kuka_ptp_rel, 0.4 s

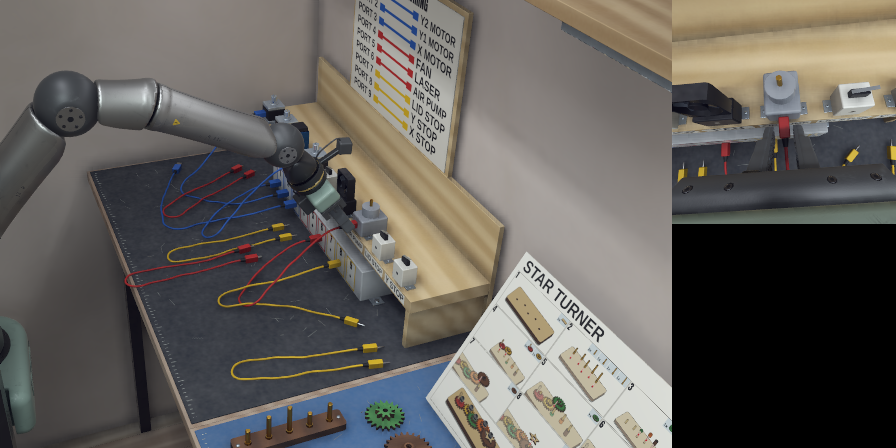R joints 99 32 10 83 -2 30 -5, 30 -701 142, 5 -57 -82, -100 -8 0, 22. Torso joints 434. Camera -1267 -195 1025, 79 -30 -54, -33 -94 4

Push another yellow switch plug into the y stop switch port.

PTP_REL {A1 -0.65, A2 -3.03, A3 -1.92, A4 2.42, A5 -0.42, A6 0.22, A7 2.21}
